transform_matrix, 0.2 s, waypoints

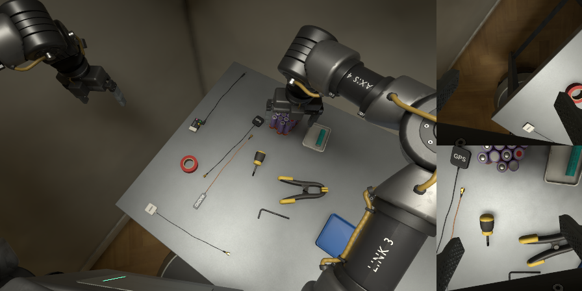R 574 -268 193, 0 0 -100, 0 -100 0, 110. L 569 277 247, 0 0 -100, 0 -100 0, 110. Base. Camera 206 -153 793, 41 12 -90, 12 -99 -7
right matrix: 1.000 0.000 -0.001 0.574 0.000 -1.000 0.000 -0.268 -0.001 0.000 -1.000 0.193; gripper: 0.110
left matrix: 1.000 0.000 0.000 0.569 0.000 -1.000 0.000 0.277 0.000 0.000 -1.000 0.247; gripper: 0.110
base: 0.000 0.000 0.000

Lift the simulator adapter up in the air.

right matrix: 1.000 0.000 -0.004 0.575 0.000 -1.000 0.017 -0.265 -0.004 -0.017 -1.000 0.192; gripper: 0.070
left matrix: 1.000 -0.009 0.008 0.569 -0.009 -1.000 0.002 0.274 0.008 -0.002 -1.000 0.244; gripper: 0.070
